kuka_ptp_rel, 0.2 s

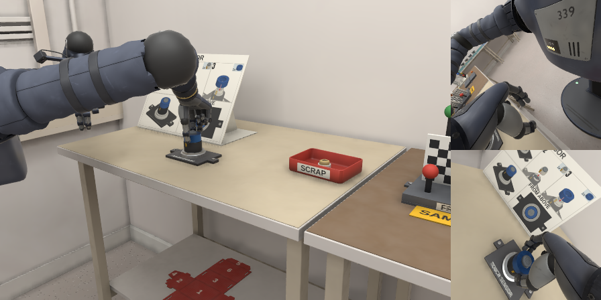R joints 108 38 -108 105 83 -48 33, 555 -74 915, 0 -1 -100, 78 63 -1, 51, tips 15 14 124, 24 80 125, 7 79 126, -10 40 65, -22 39 59. L joints 80 38 -59 132 107 -77 -9, 295 32 975, 0 -1 -100, 25 97 -1, 39, tips 15 -20 125, 24 -74 126, 6 -74 125, -10 -40 66, -21 -39 60. Torso joints 577. Base. Camera 30 -1017 1209, 53 79 -30, 82 -57 -3

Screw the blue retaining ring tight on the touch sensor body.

R: PTP_REL {A1 -4.20, A2 0.89, A3 4.65, A4 -4.96, A5 13.73, A6 -0.28, A7 -27.41}
R: GRIP(50.6)
L: PTP_REL {A1 0.02, A2 0.01, A3 0.02, A4 0.07, A5 0.00, A6 0.01, A7 0.06}
L: GRIP(38.8)
